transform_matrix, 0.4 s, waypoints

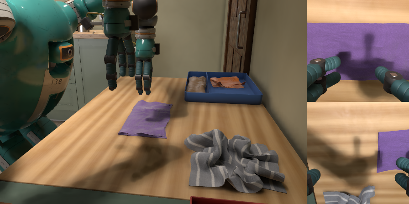R 449 -285 183, 0 0 -100, -1 100 0, 100, tips 0 -59 146, 12 58 146, -12 58 147. L 466 -85 102, 0 -1 -100, 0 100 -1, 44, tips 0 31 145, 12 -30 147, -12 -31 147. Base. Camera 626 -845 318, -17 93 -32, 98 18 -1
right matrix: -1.000 -0.010 0.005 0.449 -0.010 1.000 0.000 -0.285 -0.005 0.000 -1.000 0.183; gripper: 0.100; thumb: 0.000 -0.059 0.146; index: 0.012 0.058 0.146; middle: -0.012 0.058 0.147
left matrix: -1.000 -0.004 0.001 0.466 -0.004 1.000 -0.008 -0.085 -0.001 -0.008 -1.000 0.102; gripper: 0.044; thumb: 0.000 0.031 0.145; index: 0.012 -0.030 0.147; middle: -0.012 -0.031 0.147
base: 0.000 0.000 0.000

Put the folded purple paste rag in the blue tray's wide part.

right matrix: -1.000 -0.010 0.005 0.448 -0.010 1.000 0.000 -0.286 -0.005 0.000 -1.000 0.183
left matrix: -1.000 -0.003 0.004 0.474 -0.003 0.999 -0.036 -0.091 -0.003 -0.036 -0.999 0.019; gripper: 0.045; thumb: 0.000 0.033 0.145; index: 0.012 -0.032 0.147
